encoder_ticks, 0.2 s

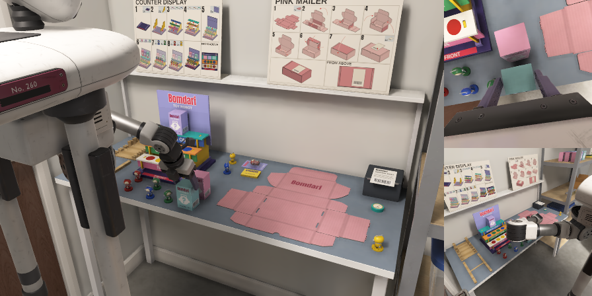R joints -67 103 109 142 124 64 94, 628 1 89, 43 0 -90, 1 -100 0, 68. Torso joints 679. Base. Camera -312 -653 737, 80 43 -41, 46 -89 -4
1288,3217,3286,3665,3460,2778,3119,68,679,0,0,2048

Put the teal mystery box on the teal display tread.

1291,3213,3291,3661,3466,2778,3118,68,679,0,0,2048
